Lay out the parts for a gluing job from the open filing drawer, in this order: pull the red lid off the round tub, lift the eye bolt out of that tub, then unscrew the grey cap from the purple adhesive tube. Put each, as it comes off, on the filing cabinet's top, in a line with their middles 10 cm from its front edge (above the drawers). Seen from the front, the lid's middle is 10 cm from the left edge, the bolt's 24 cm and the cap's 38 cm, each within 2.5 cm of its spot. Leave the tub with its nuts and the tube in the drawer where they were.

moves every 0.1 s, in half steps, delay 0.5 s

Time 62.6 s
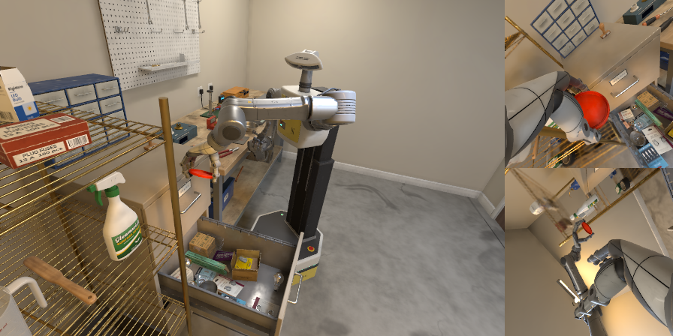C529 R519600513508414450455542421100t509492634i525606637m507610635r489610631e537685626 L467608428499600499591500458079t511494634i525395635m507404635r489405631e572549442

R502454503e496456498 L502454503t498492500i499510501e493460500
R501452504e498456497 L502452503t498490500i499511501m500501500e494458502
R501458502e497456499 L502456503t498491500i499509501m499502500e496460501
R501456502e496456498 L501454504t498491500i499507501e493460500
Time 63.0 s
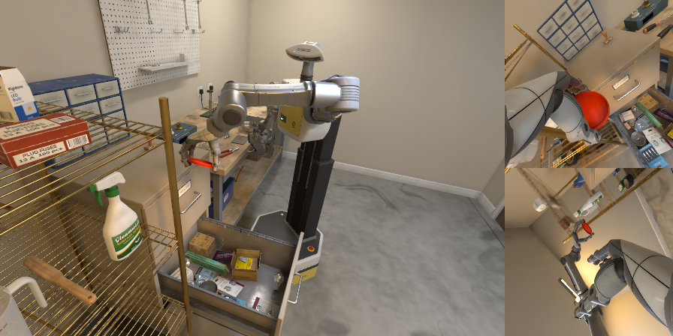C529 R519589513508414450455542421100t509492634i525606637m507610635r489610631e537676625 L467597428499600499591500458081t511496633i525395635m507402635r489405631e572539442

R502456503e496456498 L501454504t498492500i500506501e493460500
R501454504e498456497 L501452504t499494500i500504501m500499500e494458502
R501456504e497456499 L502454503t499495500r500499500e496460501
R502456503e496456498 L502456503t499496501i499504501e494460499
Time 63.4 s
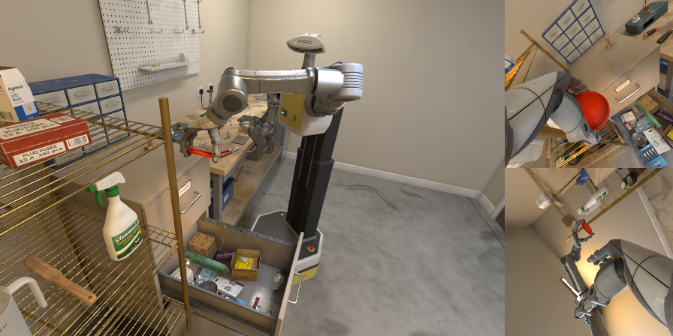C529 R519580513508414450455542421100t509492634i525606637m507610635r489610631e537667625 L467588428499600499591500458081t511497633i525397635m507403635r489405632e572531442

R502456503e496456498 L502456503t499496501e494460499
R502462503e497456502 L502460503t499494500i499506501e493460500
R501472504e494462506 L502470503t499489500i500510501m500502500r500501500e493468500
Re493478504 Lt500479499i499515501m500505500r500502500
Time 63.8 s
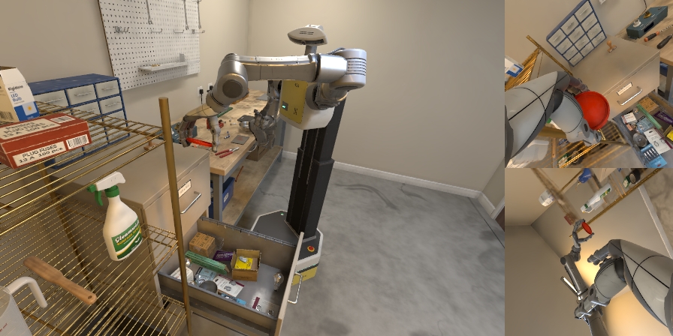C529 R519572513508414450455542421100t509492634i525606637m507610635r489610631e537658625 L466581428499600499591500458081t511497633i525396635m506404635r489405632e572522442

Lt500474499i499518502m500506500r500503500
R501498502 Lt500479500i499513502m500504500r500501500
Lt499487500i499510501m500501500r500498500
Lt498492500i499508501m500499500
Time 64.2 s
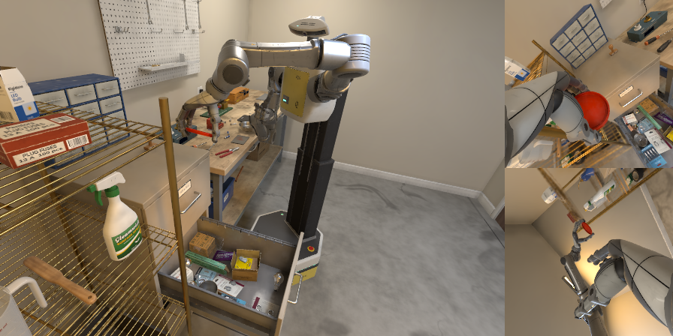C529 R519563513508414450455542421100t509492634i525606637m507610635r489610631e537649625 L467572428499600499591500458082t511497634i525396635m506403635r489404632e572513442

L501496504t498494500i499507501m500498500
R495492503502500506500 L489504509500494500500t498496500i499505501
R487486502505498511500 L472516516500490500500t499497500i499504501m501498500
R476474499509498521500e427486490 L447532525501482502500t499497500m500499500
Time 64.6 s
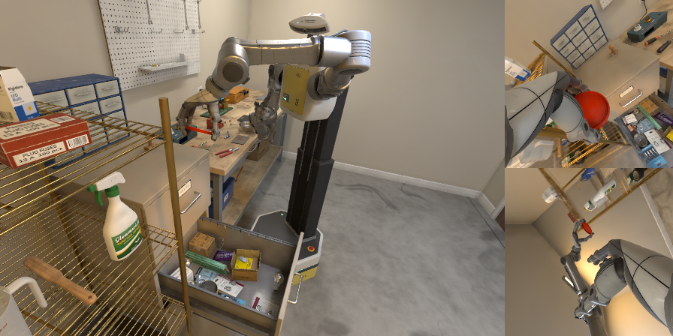C529 R519563513508414450455542421100t509492634i525606637m507610635r489610631e537646626 L467571428499600499591500458078t511494634i525395635m506405635r489407632e572511442

R468466499511498528500 L425546532502474503500t499494500i499507501r500501500
R465462497515498533500 L416554536502470503500t499491500i499509501m500502500
R465460497516498535500 L415558539502470503500t499489500i499511501
R465458497514498536500 L418556539502470503500t499490500i500508501e414504537
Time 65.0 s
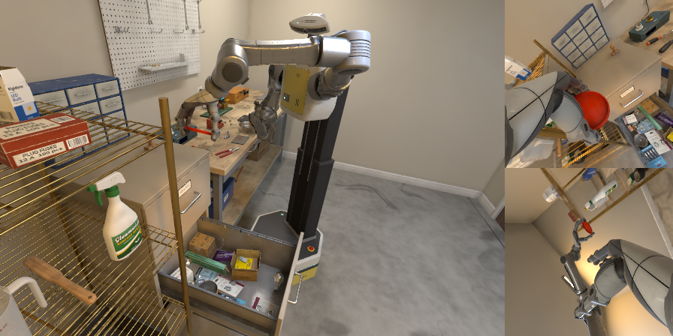C529 R518562513510415449454542421100t509492634i525606637m507610635r489610631e536646626 L465572429499600499592500461081t511496633i525395635m506403635r489404632e571511442

R467458497513498535500 L418556539502470503500t499492501i500506501
R467456497515498533500 L417554537502468503500t499495501i500504501m500499500r500499500
R467456497515498533500 L417556537502468503500t499496501
R466458496515498533500 L417556537501470504500t499495500i499506501
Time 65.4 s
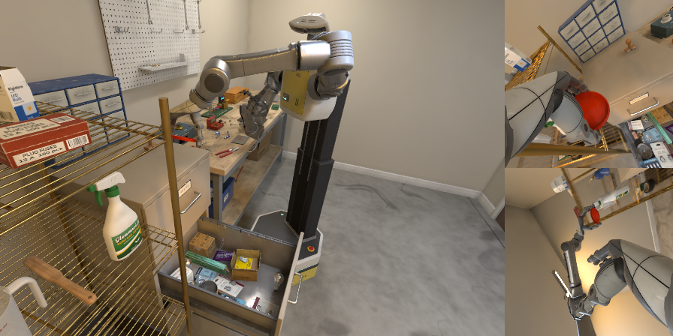C529 R512556511527423442447539424100t509492634i525606637m507610635r489610631e517642625 L450582434499600501597502477080t511496633i525396635m506403635r489405631e560512444

R466458496515498533500 L419560536501472504500t499490500i499510501m500501500r500501500e396532575
R468458499516498535500 L422564534501474504500t499480500i499515502m500504500r500502500
R469458501515500533500 L426568534501474504500t500475499i499517502m500506500r500503500
R473460506516502532500 L434570531499478503500t499479499i499514501m500504500r500501500
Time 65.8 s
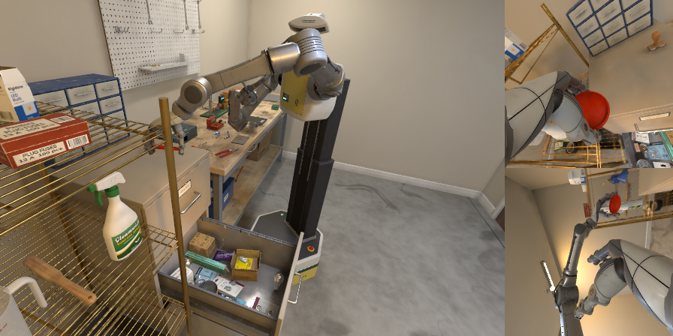C529 R507549510543436436441533426100t509492634i525606637m507610635r489610631e489629625 L435592440498600502600502496081t511497634i525396635m507404635r489405632e543513453

R475460509519504528500t500501500i500505498m500499500r500499500e433368537 L442568528499482503500t499484500i499512501m500502500r500498500
R478460517520506527500t500502500i500502499e448374537 L458564520499486503500t498489500i498510501m500500501
R481462522521508525500t500506501m500498500r500496500e463388534 L472558516499492503500t498493500i499508501m500499500
R484464527521510522500t500501500i500506498m500499500r500499500e472400535 L487550509t498495500i499506501m500499500
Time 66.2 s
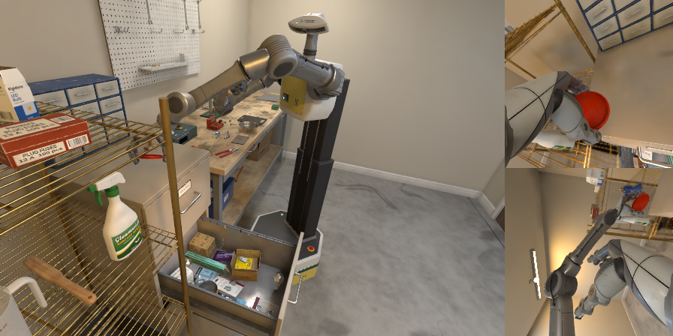C529 R499541508559458431434525429100t509492634i525606637m507610635r489610631e466606628 L416607447495600504598504518079t511495634i525396635m507405635r489406631e524518466

R486466530521514522500t500502500i501504498m500496500r500497500 L494544506t498496500i499505501m500499499
R488468536522516519500t500502499i501500498m500495500r500496500 L501534504t498496500
R490470540525518517500t501503500i501496499m500495500 L502526503500498500500t499496500i500504501
R492470546524522515500t501504500i500495499m500495500r500495500 L502512503t500498500i500502500
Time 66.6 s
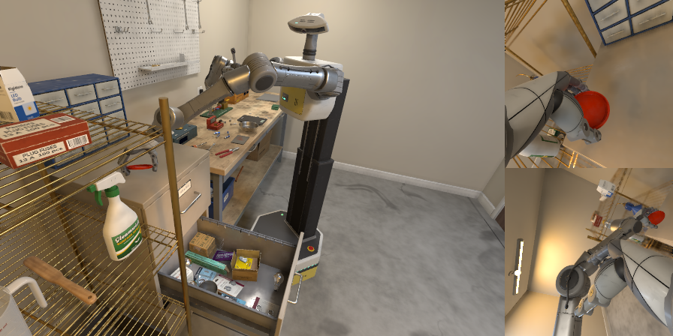C529 R493535510563480425428520434097t509494634i524605637m507609635r489609631e453581634 L404621452494600504596505529079t511495634i525396635m506404636r489405632e511532478

R494470549524524515500t501505500i500499499m500495500r500495500 L505504504t500500501i501500500m500500501
R494472549526524514500i500497500m500495500r500495500 Lt500501500i500499500m500499501r500499500
R496472548526524514500t501504500i500496500m500495500r500495500 Lt500499500i500501500m500500501
R494472549526524514500t501505500i500496500m500495500r500495500 Lt500499500i499500500
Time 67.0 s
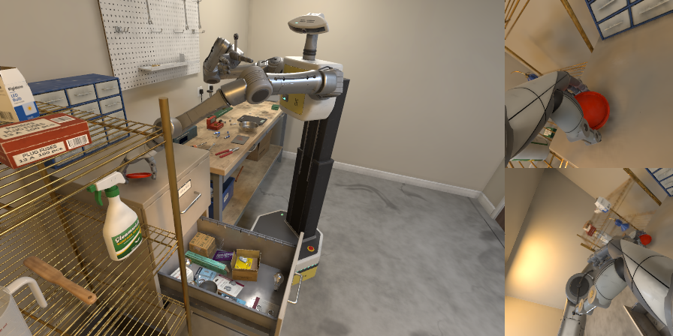C529 R490529516557500418419519445091t510498634i525604637m507604635r489605631e448561641 L402630453494600504595505530081t511496633i525395635m506403635r489404631e508543480

R494472549528524513500i500496500m500495500r500496500 Lt500501500i500499500m500498500r500498500
R494472549528524513500t501505500i500496500m500495500r500495500 Lt499505500i500495500m500494499r500494500
R495474547526524514500t501505500i500496500m500496500r500496500 Lt500503500i500499501m500497500r500496500
R496474545526524514500i500496500m500495500r500495500 Lt499504500i500498501m500495500r500494500
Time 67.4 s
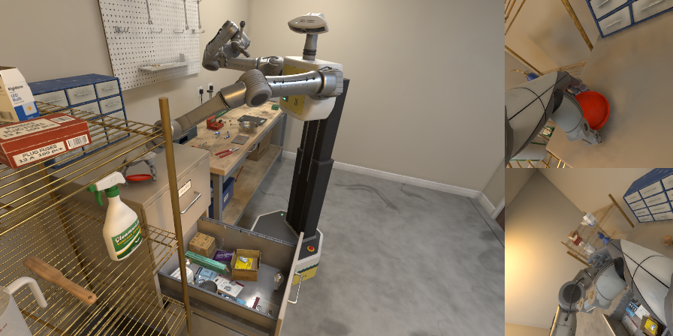C529 R487524526541521411409518462080t511503634i525600636m507598635r489599631e448543647 L402631453494600504595505530084t511498634i525394635m506402636r489404632e508546481

R495474547526524514500t501504500i500496500m500495500r500496500 Lt499504500i500497500m500494500r500493500
R495472547527524511500t501504500i500496500m500495500r500495500 Lt499507500m500491500r500490500
R493474545527524511500t501504500i500496500m500496500r500496500 Lt499507500m500492500r500491500
R497478535522520512500t501504500i500496500m500497500r500496500 L510476505
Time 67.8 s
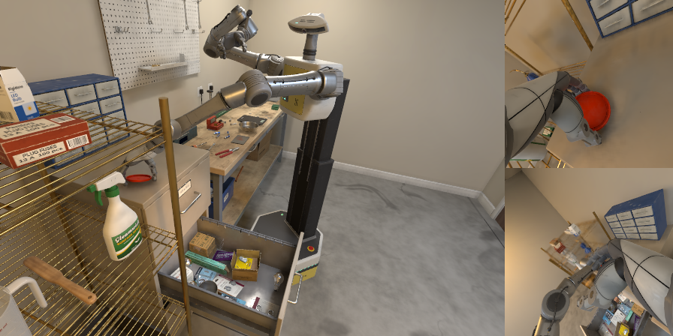C529 R484520536523540411403514482069t512508634i525595636m507592635r489593631e451525651 L402631453494600504595505530090t510501634i525391635m507399635r489400632e508546481

R499484527518516510500t501504500i500495500r500498500 L514454507
R501492516t500503500i500498500 L517436508
Rt501512499i500494499m500496499 L518438510
Rt500501500i500498500m500499500 L513454506
